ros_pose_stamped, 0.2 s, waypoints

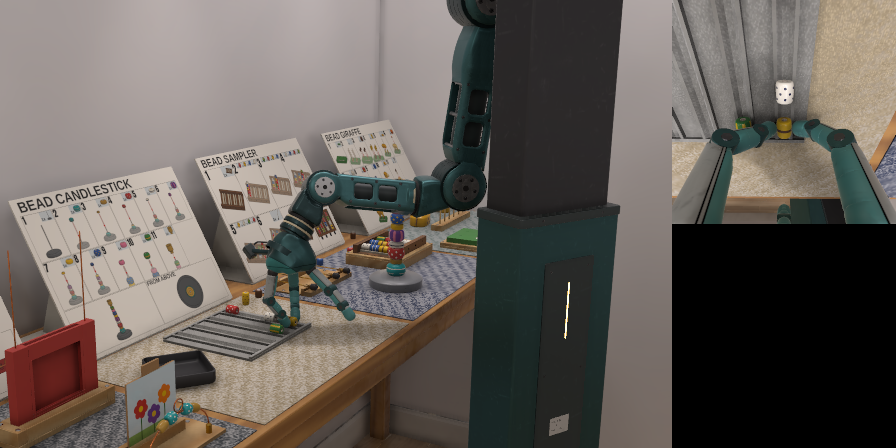R 172 338 25, -6 -3 -100, 0 -100 3, 86, tips 0 -19 153, 18 10 154, -100 58 134. Base. Camera -1174 1095 560, 83 -52 -23, -53 -85 1
pose: {position: {x: 0.1718, y: 0.3378, z: 0.0249}, orientation: {x: 0.999, y: -0.001, z: -0.028, w: 0.017}}
gripper: {position: 0.0863}
thumb: {thumb_x: 0.0000, thumb_y: -0.0190, thumb_z: 0.1531}
index: {index_x: 0.0176, index_y: 0.0102, index_z: 0.1537}
middle: {middle_x: -0.0997, middle_y: 0.0575, middle_z: 0.1337}
base: {forward: 0.0000, left: 0.0000, turn_left: 0.000}

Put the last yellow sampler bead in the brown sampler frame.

pose: {position: {x: 0.1718, y: 0.3377, z: 0.0249}, orientation: {x: 0.999, y: -0.001, z: -0.028, w: 0.017}}
gripper: {position: 0.0826}
thumb: {thumb_x: 0.0000, thumb_y: -0.0186, thumb_z: 0.1532}
index: {index_x: 0.0136, index_y: 0.0078, index_z: 0.1527}
middle: {middle_x: -0.0998, middle_y: 0.0578, middle_z: 0.1335}
base: {forward: 0.0002, left: 0.0000, turn_left: 0.000}
